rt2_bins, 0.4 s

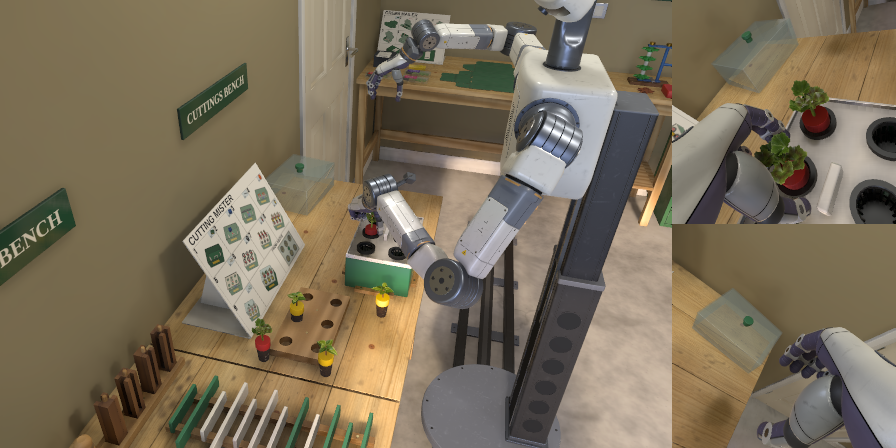R 500 -383 1181, 0 0 -100, 100 0 0, 65, tips 15 7 125, 21 87 125, 4 87 125, -12 88 122, -27 88 109. L 447 1 941, -14 -20 -97, -71 70 -4, 65, tips 15 -7 124, 24 -87 125, 7 -87 125, -10 -40 64, -21 -39 59. Base. Camera 227 1280 1771, 21 -81 -54, -96 -26 2

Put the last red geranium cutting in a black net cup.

0 128 128 128 128 128 128 82 128 128 128 128 128 128 128 128 128 128 128 128 128 128 128 129 130 159 128 128 129 81 128 128 128 128 128 128 128 128 128 128 128 129 128 128 128 128 128 128
